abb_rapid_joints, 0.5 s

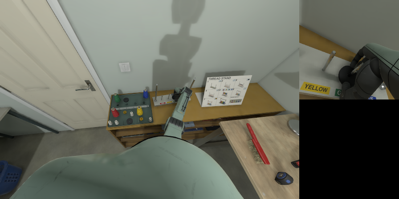R joints 2 36 53 20 -57 -28, 792 50 32, -2 7 -100, 94 35 0, 30, tips 20 22 134, 21 89 134, 8 54 76, -14 51 67. Torso joints 744. Base. Head 24 54. Camera 97 30 865, 54 24 -81, 41 -91 0
MoveAbsJ [2.5,35.9,53.2,20.0,-57.0,-27.7], vmax, fine, tool0;
g_MoveTo 30.3;
Set_thumb [20.5,22.3,133.8];
Set_index [21.3,89.4,134.2];
Set_middle [8.3,54.0,76.1];
Set_ring [-14.3,51.3,67.1];
Set_torso [744.4];
Set_base [0.0,0.0,0.0];
Set_head [24.1,53.7];

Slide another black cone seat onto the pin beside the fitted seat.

MoveAbsJ [2.5,35.8,53.9,19.9,-57.6,-27.4], vmax, fine, tool0;
g_MoveTo 31.5;
Set_thumb [20.5,21.7,135.3];
Set_index [21.3,90.4,136.8];
Set_middle [8.2,54.0,76.4];
Set_ring [-13.8,51.4,67.5];
